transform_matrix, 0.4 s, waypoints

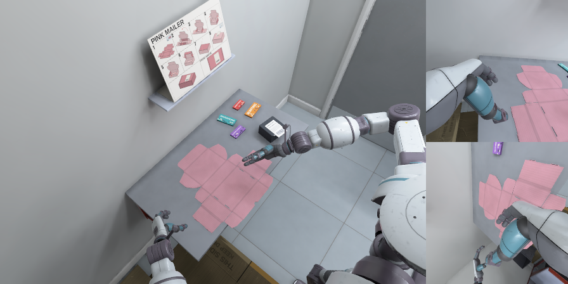R 627 -175 1083, 39 92 7, 46 -13 -88, 96, tips 21 1 153, 30 117 155, 6 117 154. L 735 263 987, -3 -65 -76, -99 -8 12, 89, tips 22 -4 153, 30 -113 155, 6 -114 154. Base. Camera 265 448 2212, 41 -42 -81, -76 -64 -5
right matrix: 0.798 0.460 0.390 0.627 -0.375 -0.128 0.918 -0.175 0.472 -0.879 0.071 1.083; gripper: 0.096; thumb: 0.021 0.001 0.153; index: 0.030 0.117 0.155; middle: 0.006 0.117 0.154
left matrix: 0.139 -0.990 -0.034 0.735 -0.754 -0.083 -0.651 0.263 0.642 0.116 -0.758 0.987; gripper: 0.089; thumb: 0.022 -0.004 0.153; index: 0.030 -0.113 0.155; middle: 0.006 -0.114 0.154
base: 0.000 0.000 0.000

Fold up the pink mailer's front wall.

right matrix: 0.752 0.130 0.646 0.598 -0.639 0.385 0.666 -0.163 -0.162 -0.913 0.373 1.060; gripper: 0.084; thumb: 0.021 0.006 0.153; index: 0.030 0.110 0.155; middle: 0.006 0.109 0.154
left matrix: 0.450 -0.890 -0.073 0.765 -0.586 -0.233 -0.777 0.251 0.674 0.392 -0.626 0.966; gripper: 0.076; thumb: 0.022 -0.011 0.153; index: 0.030 -0.106 0.154; middle: 0.006 -0.107 0.154
